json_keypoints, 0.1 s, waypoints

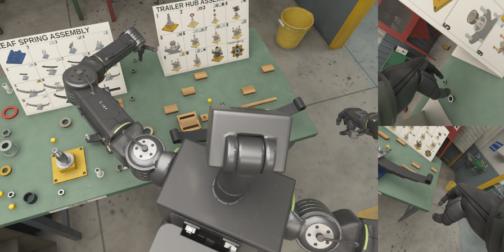R 453 -288 226, 0 0 -100, 91 42 0, 13, tips 13 22 104, 13 57 105, 6 37 62, -9 34 55, -18 33 50. L 572 518 96, -5 6 -100, -92 -40 3, 17, tips 13 -19 105, 13 -59 106, 6 -37 62, -8 -34 55, -18 -33 50. Base. Camera -135 33 988, 46 16 -88, 38 -93 3
{"right": {"points": [452.6, -288.3, 346.4, 438.3, -295.0, 226.4, 467.9, -281.3, 226.5], "thumb": [12.7, 21.6, 103.9], "index": [12.6, 57.1, 105.2], "middle": [5.5, 36.7, 61.8], "ring": [-8.6, 34.1, 55.1], "little": [-17.7, 32.5, 50.0]}, "left": {"points": [578.9, 510.5, 216.0, 555.5, 510.6, 96.9, 589.1, 525.1, 95.9], "thumb": [12.9, -18.6, 104.6], "index": [12.8, -59.2, 105.6], "middle": [5.6, -36.5, 62.0], "ring": [-8.0, -33.6, 55.1], "little": [-17.7, -33.2, 49.7]}, "base": [0.0, 0.0, 0.000]}

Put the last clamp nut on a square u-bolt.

{"right": {"points": [451.9, -308.9, 351.4, 436.8, -315.4, 231.4, 466.6, -301.5, 231.4], "thumb": [12.9, 21.5, 103.9], "index": [13.2, 57.5, 105.2], "middle": [5.5, 36.7, 61.1], "ring": [-8.8, 35.0, 54.3], "little": [-17.4, 32.5, 50.0]}, "left": {"points": [609.5, 558.2, 176.3, 587.5, 557.8, 57.0, 616.7, 579.2, 57.0], "thumb": [12.7, -18.3, 104.5], "middle": [5.6, -36.4, 61.3], "ring": [-8.1, -33.6, 54.4], "little": [-17.5, -33.2, 49.8]}, "base": [0.1, 0.1, 0.000]}
